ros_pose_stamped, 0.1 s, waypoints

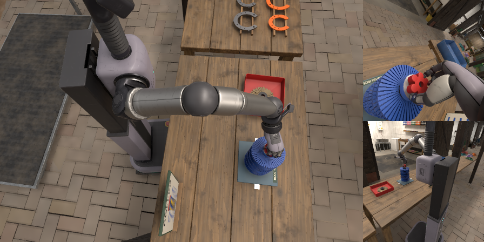R 561 -283 258, 1 1 -100, 21 -98 0, 25, tips 12 14 105, 13 66 105, 6 37 62, -8 34 55. Base. Camera 282 -510 1141, -6 38 -92, 100 -3 -8
pose: {position: {x: 0.5611, y: -0.2834, z: 0.2576}, orientation: {x: -0.994, y: -0.106, z: -0.004, w: 0.002}}
gripper: {position: 0.0249}
thumb: {thumb_x: 0.0122, thumb_y: 0.0139, thumb_z: 0.1046}
index: {index_x: 0.0125, index_y: 0.0662, index_z: 0.1054}
middle: {middle_x: 0.0055, middle_y: 0.0366, middle_z: 0.0619}
ring: {ring_x: -0.0085, ring_y: 0.0337, ring_z: 0.0554}
base: {forward: 0.0000, left: 0.0000, turn_left: 0.000}

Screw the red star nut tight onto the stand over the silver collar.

pose: {position: {x: 0.5610, y: -0.2843, z: 0.2575}, orientation: {x: -0.993, y: 0.117, z: -0.004, w: 0.002}}
gripper: {position: 0.0095}
thumb: {thumb_x: 0.0150, thumb_y: 0.0349, thumb_z: 0.0997}
index: {index_x: 0.0149, index_y: 0.0455, index_z: 0.1004}
middle: {middle_x: 0.0055, middle_y: 0.0366, middle_z: 0.0599}
ring: {ring_x: -0.0085, ring_y: 0.0337, ring_z: 0.0534}
base: {forward: -0.0004, left: -0.0001, turn_left: 0.000}
